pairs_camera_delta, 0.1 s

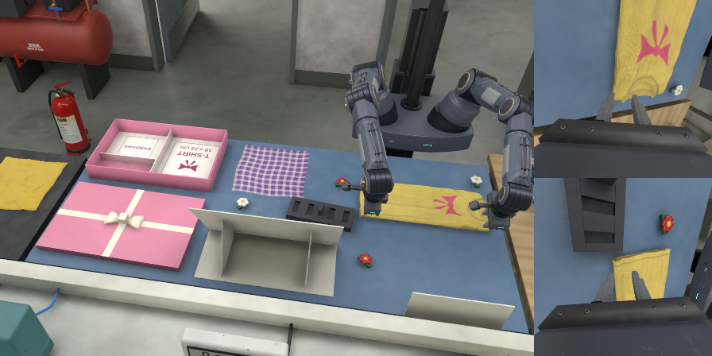R 334 91 1570, 7 36 93, 11 -93 35, 31. L 703 132 1528, 7 36 93, 11 -93 35, 31. Base. Camera 1213, 0 -73 -69

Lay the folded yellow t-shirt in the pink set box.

R: position x=+10 y=-15 z=-13 rotation rx=-5.7 ry=-3.2 rz=-5.1 grip=+2 | L: position x=-7 y=-23 z=-5 rotation rx=-5.7 ry=-3.1 rz=-4.9 grip=+1 | base forward=+0 left=+0 turn_left=+0.0
